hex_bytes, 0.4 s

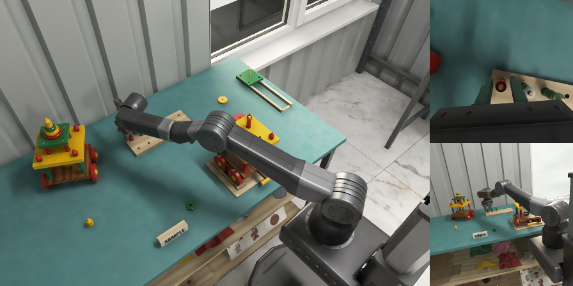R -352 1086 976, -28 94 20, 58 0 81, 33. Base. Camera 1131, 0 76 65, 100 0 0

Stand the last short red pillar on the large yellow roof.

7FC80580C800800800E89800800800
